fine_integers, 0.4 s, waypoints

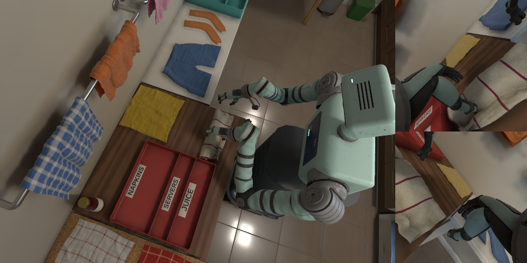R 462 -158 68, 18 3 -98, 96 20 18, 43, tips 13 11 104, 18 67 105, 4 68 105. L 460 32 69, 9 0 -100, -100 0 -9, 64, tips 13 -1 104, 18 -77 105, 3 -77 105. Base. Camera 501 429 1024, 4 -38 -92, -95 -31 8
46212,-15813,6761,18971,23367,2039,4345,1280,1139,10431,1754,6722,10537,352,6766,10533,45994,3191,6856,-21792,21720,-921,6375,1256,-102,10437,1807,-7741,10540,328,-7734,10523,0,0,0

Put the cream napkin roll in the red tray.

46822,-19982,7877,13616,27681,853,4346,1291,1159,10429,1750,6688,10535,355,6771,10529,47411,1232,5772,-22038,21952,-395,6385,1269,-167,10436,1802,-7762,10538,333,-7755,10524,9,6,-1
